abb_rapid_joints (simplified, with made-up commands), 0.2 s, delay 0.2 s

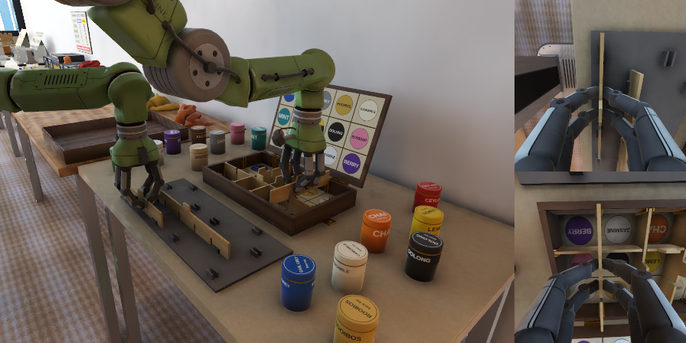R joints -6 16 17 56 146 110 61, 548 -143 841, -2 3 -100, 2 100 3, 0, tips 18 -6 146, 18 8 146, -18 8 146, -18 -6 146. L joints -36 -21 0 114 143 113 -2, 256 71 813, 0 0 -100, 100 -2 0, 0, tips 19 7 147, 18 -7 147, -18 -7 147, -18 8 146. Torso joints 827. Base. Camera -14 -642 1189, 60 70 -39, 76 -65 1
T_ROB_R: MoveAbsJ [-5.8,16.2,17.3,56.1,146.0,110.3,61.3], v10, fine, tool0;
T_ROB_R: g_MoveTo 0.0;
T_ROB_R: Set_thumb [18.5,-6.5,145.9];
T_ROB_R: Set_index [18.4,7.6,145.9];
T_ROB_R: Set_middle [-18.4,7.6,146.0];
T_ROB_R: Set_ring [-18.4,-6.5,146.0];
T_ROB_L: MoveAbsJ [-36.1,-21.5,-0.4,114.4,142.7,113.1,-2.3], v10, fine, tool0;
T_ROB_L: g_MoveTo 0.0;
T_ROB_L: Set_thumb [18.5,7.4,146.7];
T_ROB_L: Set_index [18.4,-6.9,146.8];
T_ROB_L: Set_middle [-18.4,-6.8,146.6];
T_ROB_L: Set_ring [-18.4,7.7,146.2];
Set_torso [827.0];
Set_base [0.0,0.0,0.0];

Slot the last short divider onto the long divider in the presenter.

T_ROB_R: MoveAbsJ [-5.8,16.3,16.9,55.8,146.3,109.7,61.5], v10, fine, tool0;
T_ROB_R: Set_thumb [18.4,8.6,137.7];
T_ROB_R: Set_index [18.4,-14.9,133.6];
T_ROB_R: Set_middle [-18.4,-14.9,133.3];
T_ROB_R: Set_ring [-18.4,15.1,133.6];
T_ROB_L: MoveAbsJ [-35.9,-21.9,0.1,115.3,141.9,114.6,-3.3], v30, fine, tool0;
T_ROB_L: Set_thumb [18.5,-10.5,137.7];
T_ROB_L: Set_index [18.4,18.5,132.0];
T_ROB_L: Set_middle [-18.4,16.5,133.2];
T_ROB_L: Set_ring [-18.4,-15.0,133.0];
Set_base [-0.2,0.0,0.0];
